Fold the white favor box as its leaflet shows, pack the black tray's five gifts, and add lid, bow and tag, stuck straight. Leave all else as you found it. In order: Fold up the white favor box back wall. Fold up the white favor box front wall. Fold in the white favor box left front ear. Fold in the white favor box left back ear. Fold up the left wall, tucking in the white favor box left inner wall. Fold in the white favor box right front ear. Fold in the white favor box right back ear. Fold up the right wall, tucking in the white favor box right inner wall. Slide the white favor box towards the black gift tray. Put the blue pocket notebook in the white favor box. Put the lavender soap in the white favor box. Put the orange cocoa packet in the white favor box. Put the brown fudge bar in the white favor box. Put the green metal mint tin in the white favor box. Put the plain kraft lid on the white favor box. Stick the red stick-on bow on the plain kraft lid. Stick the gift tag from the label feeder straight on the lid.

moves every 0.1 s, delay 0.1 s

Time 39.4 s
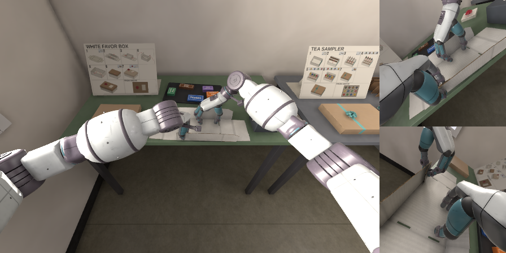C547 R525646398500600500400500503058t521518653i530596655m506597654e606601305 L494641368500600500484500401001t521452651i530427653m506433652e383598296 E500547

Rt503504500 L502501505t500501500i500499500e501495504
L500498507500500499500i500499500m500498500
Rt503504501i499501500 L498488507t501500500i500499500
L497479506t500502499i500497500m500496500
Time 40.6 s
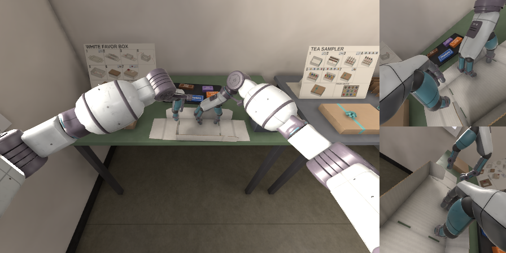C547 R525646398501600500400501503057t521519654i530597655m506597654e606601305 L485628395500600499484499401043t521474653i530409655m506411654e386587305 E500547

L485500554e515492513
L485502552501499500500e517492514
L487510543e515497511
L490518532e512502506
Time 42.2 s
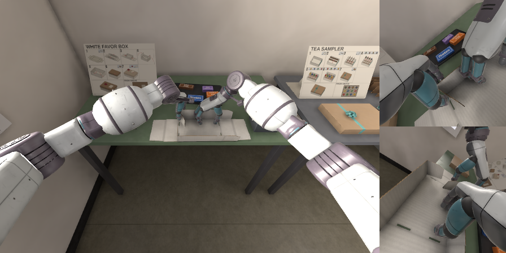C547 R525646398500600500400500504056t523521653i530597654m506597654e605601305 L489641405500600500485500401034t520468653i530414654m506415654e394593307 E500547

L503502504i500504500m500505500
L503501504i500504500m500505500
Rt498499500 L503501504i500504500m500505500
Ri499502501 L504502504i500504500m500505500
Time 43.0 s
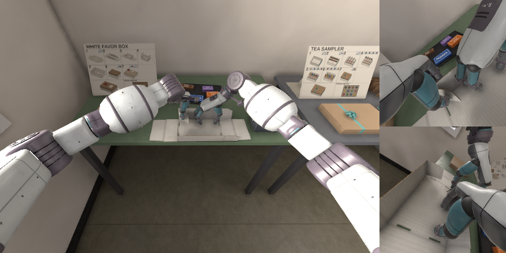C547 R525646398500600500400500504056t523520653i529596655m506597654e606601305 L493641406500600500485500401026t521472653i530423655m506427655e398593309 E500547

Rt497498500 L504502504t502483497i500507497m500503498
Ri500503500 L503502504t501488498i500507498
L503501503t500494499i500507498m500503499e501496503
Rt496498500i500504501 L503501503t499497500i500506499m500503500
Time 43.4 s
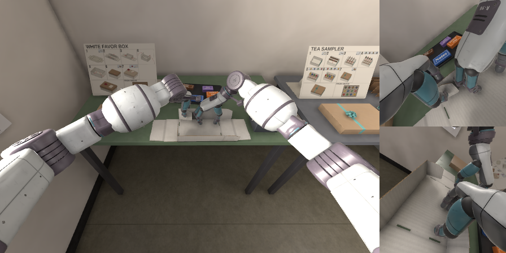C547 R525646397500600500400500504056t523520653i530596654m506597654e606601305 L495641407500600500485500401007t523457650i530429652m506430652e399593310 E500547

Lt499496499i500506499m500503500
Rt496497500 L502502502t500494499i500506499m500503500
Lt501490497i500508497m501504499
Lt502486496i500510497m501504499
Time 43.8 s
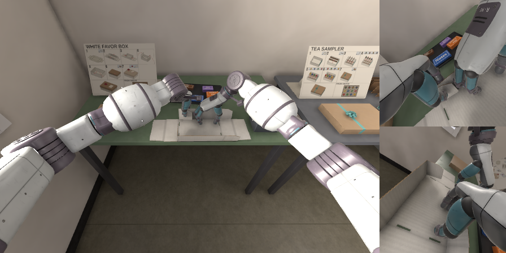C547 R525646398500600500400500504056t522520653i530596655m506597654e606601305 L495641408500600500485500401004t521457651i530432653m506433652e400592311 E500547

Rt495497500i500505500 Lt502483494i499512495m500504498
Lt502480493i499514494m500505498
Lt502484494i499511495m500504498
Rt495496500 L501502501t501495499i501504499m500501500
Ri500505501 L500502499500499500500t500501500i501500500m500499500
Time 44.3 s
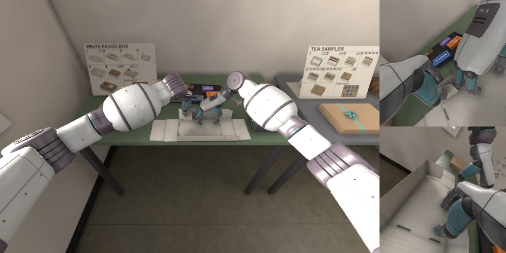C547 R525646398500600500400500504056t522520653i530596654m506597654e606601305 L495641408500600500485500401002t521456651i529432653m506435652e400592311 E500547

Ri500506501 L499502495500498500500t500501500i501499500
L499500492500497500500t500501500i500499500m501499500
R502512501t495496500 L498492493t500501500i500499500m501498500
R501510501t497499500i500501500m500498500 L497482495
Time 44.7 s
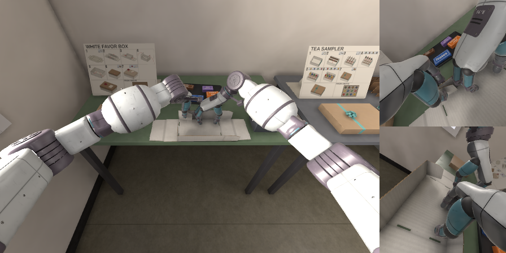C547 R525646397500600500400500504056t521520653i530596655m506597654e606601305 L495640405500600500488500401007t521458651i530430653m506433653e399593310 E500547

R501505501t499504500i500496500m500495500 L493474496501501500500t500503500i500499499m500498499
R501496501t500505500i500495500 L489471496503505499500t500503500i500499499
R501482501m500495500 L481473494506510498500i500500499e468487487
R500468499500501500500t501505500i500495500m500494500 L474476491508514497500i500497501m500497501e458487479
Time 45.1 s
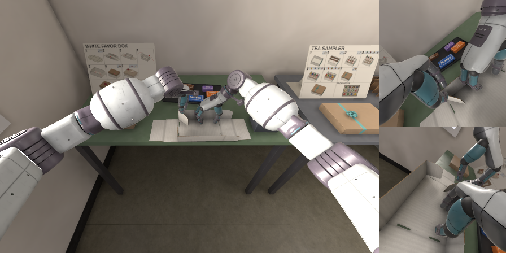C547 R525644397500600500400500504049t521523653i530593655m506592654e606601304 L491628402501600504483504402012t521461651i530428653m507430652e393590308 E500547

R499463496500504500500t500507500i500493500m500492500 L469480488510516496500t501501501i500496501m499493501e453490471
R500467492500509500500t500510500i500490500m500495500 L467484488511517495500i500496502m499493502
R501474485500519500500t500504500i500494500m500495500 L466489488510518494500t500501501i500497501m499495501
R502483477500528500500t500504500i500495500m500496500 L465492488509517493500t500500501m500497501
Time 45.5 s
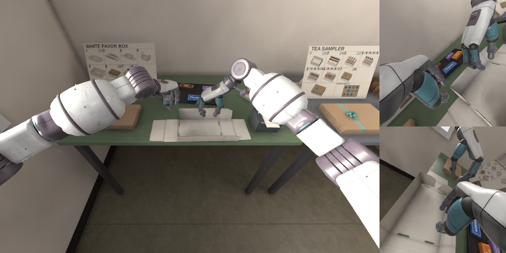C547 R525629395501600501401501515032t521532653i530584655m506585654e610597305 L479620398509598519461521410019t521462652i530423655m506423654e375585296 E500547

R502489471500534500500t501505499i500496499m500498500 L464495488509517493500t500500501i500499500
R501491470501536501500t502518495i500488496m500495498 L464498488509517492500
R498495472502533502500t500501500i501500500m500499500 L466501490507514492500
R495499475502529502500t500503500i500498500m500498500 L469504492506512493500
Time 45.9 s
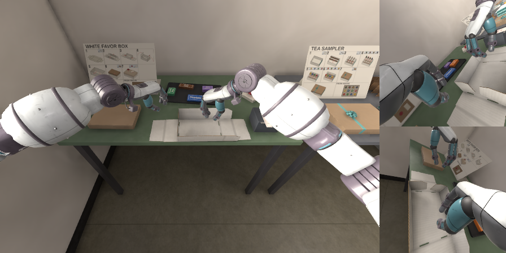C547 R525624383501600502421500561014t522543651i530575652m506580653e623599293 L464617393524593528443537427021t521463653i530422655m506421654e357580280 E500547

R494501477503527502500t499491502i500506502m500502501 L471505494505511493500e482490477
R492502478505525502500t500496501m500501501 L472504495505510493500e488503478
R490504479506524502500 L474504494505510494500e494517478
R488505478507524502500 L474504493505511494500e499526478
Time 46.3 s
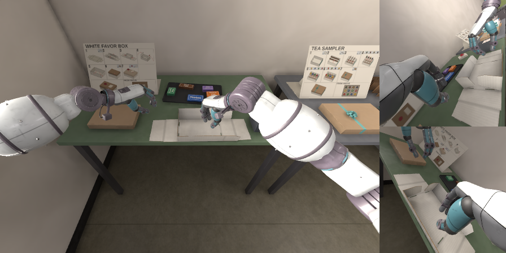C547 R522624373498600508451492587024t522536653i530580654m506581655e626606284 L453618389537587531436548440021t521462653i530422655m506421654e348576268 E500547

R483507475509526503500 L471505493505512493500e502530478
R480509474510527503500 L470505493506512493500
R483508479509522502500 L475505495505510494500
R488505486506515500500 L484503497503507496500
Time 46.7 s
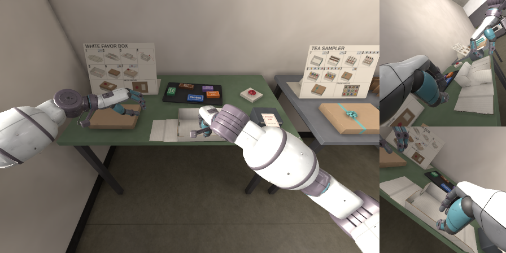C547 R516626363497597522488478597025t522536653i530581654m506581655e619619278 L441618386550581531432559457021t521462653i530422655m506421654e349587259 E500547

R495504494503508499500 L493502499
hold
R500503500
L500501500500500500500
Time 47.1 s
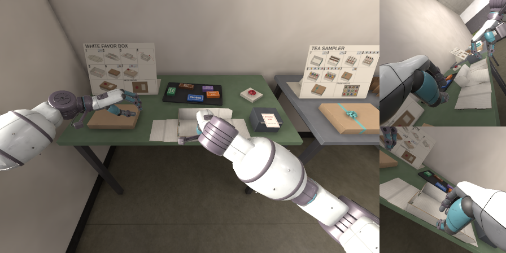C547 R514627360500596527498473596025t522536653i530581654m506581655e612625276 L439619385554579530432562461021t521462653i530422655m506421654e350591257 E500547

hold
R499500500
hold
hold
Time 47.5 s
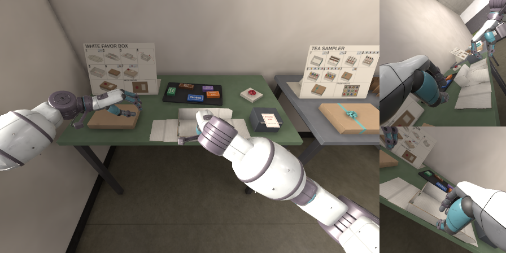C547 R514627360500596527498473596025t522536653i530581654m506581655e612625276 L439619385554579531432562461021t521462653i530422655m506421654e350591257 E500547

hold
L500500499
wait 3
R497499498499500501500e499498502
R494500496
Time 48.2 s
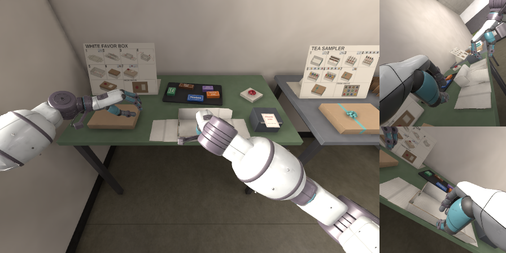C547 R514627360500596527498473596025t522536653i530581654m506581655e612625276 L439619385554579531432562461021t521462653i530422655m506421654e350591257 E500547

R495510500
R498521504
R500525506
R500523506e502503494 L501500500
